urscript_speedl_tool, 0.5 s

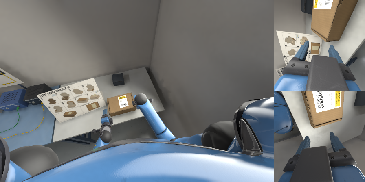R 2 740 341, -10 94 33, -26 -34 90, 70. L -244 775 257, -23 53 82, 15 85 -51, 70. Base. Camera 901, 0 85 53, 100 0 0

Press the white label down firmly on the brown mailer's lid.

speedl(in_tool([-0.001, -0.001, 0.000, 0.00, 0.00, 0.00]), a=5) # right
rq_move(65) # right
speedl(in_tool([0.000, 0.000, 0.000, 0.00, 0.00, 0.00]), a=5) # left
rq_move(66) # left
set_base([0.000, 0.000, 0.000])
